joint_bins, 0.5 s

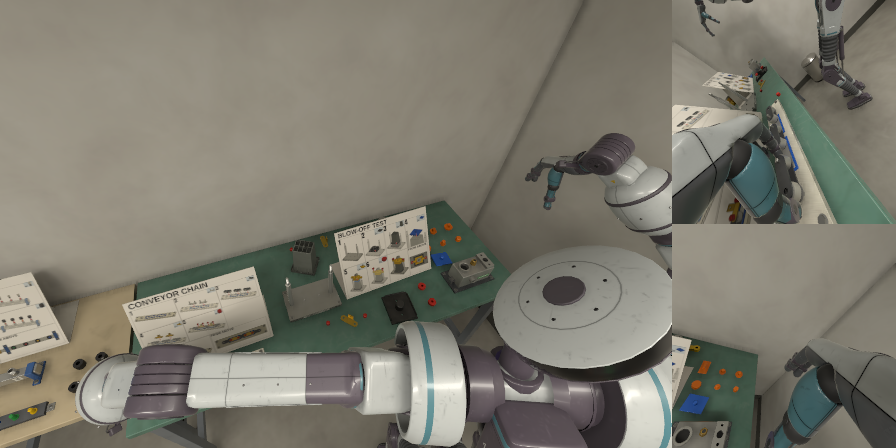R joints 109 57 -52 113 -107 101 -132, 667 -275 1341, 0 0 -100, 100 0 0, 119, tips 21 -14 152, 30 130 154, 6 130 155. L joints 48 111 -105 69 14 71 11, 113 899 892, 24 11 -96, -44 90 -1, 48, tips 22 -12 153, 21 -105 154, 8 -56 78. Torso joints 496. Base. Camera -167 371 2012, 68 3 -73, 6 -100 1

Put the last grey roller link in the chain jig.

128 128 128 128 128 128 128 255 128 128 128 128 128 128 128 128 128 128 126 127 127 129 128 127 75 128 143 129 126 113 129 128 128 128 128 128 128 128
